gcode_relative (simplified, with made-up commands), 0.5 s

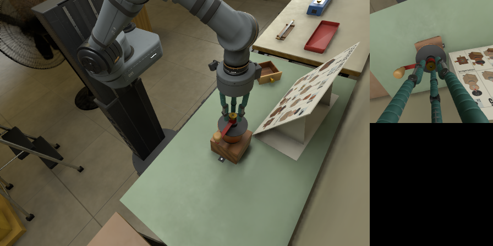R 564 50 217, 1 1 -100, -46 89 0, 34. Base. Camera 754 -335 759, -46 40 -80, 78 61 -15

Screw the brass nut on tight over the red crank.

G91 G1 X0.0 Y0.0 Z0.0 A-0.9 B-0.2 C46.3 S16.6
